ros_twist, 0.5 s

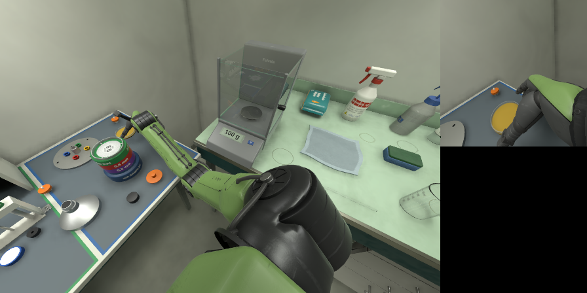R 765 -186 48, 58 48 -66, 65 -76 1, 72, tips 15 -12 123, 15 105 124, 6 44 75, -10 40 66. Base. Camera 101 -59 517, 43 -50 -75, -76 -65 0

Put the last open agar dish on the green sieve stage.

twist: {linear: {x: 0.047, y: 0.019, z: -0.043}, angular: {x: 0.00, y: 0.00, z: 0.05}}
gripper: {position: 0.072}
thumb: {thumb_x: 0.000, thumb_y: 0.000, thumb_z: 0.000}
index: {index_x: 0.000, index_y: 0.000, index_z: 0.000}
middle: {middle_x: 0.000, middle_y: 0.000, middle_z: 0.000}
ring: {ring_x: 0.000, ring_y: 0.000, ring_z: 0.000}
cmd_vel: {linear: {x: 0.000, y: 0.000}, angular: {z: 0.000}}
